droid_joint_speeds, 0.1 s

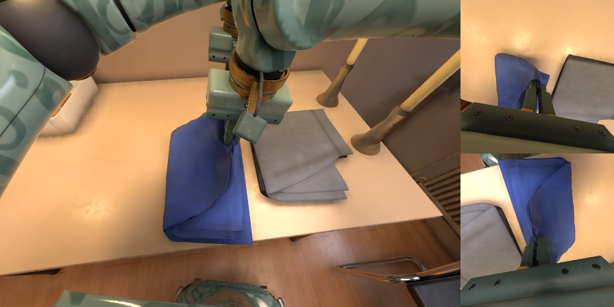R joints 131 19 -89 114 132 -92 114, 456 22 150, 7 22 -97, -17 96 20, 5. L joints 122 6 -86 67 154 -141 -53, 596 38 151, -11 15 -98, 16 -97 -16, 7. Torso joints 112. Base. Head 5 55. Camera 253 7 388, 57 5 -82, 9 -100 0

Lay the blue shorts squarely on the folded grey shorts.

[-0.30, 0.34, 0.04, 0.32, -0.38, 0.26, -0.09, 0.96, -0.05, -0.36, -0.21, -0.36, 0.03, -0.11, 0.00, 0.94, 0.000, 0.000, 0.000, 0.00, 0.00, 0.00]
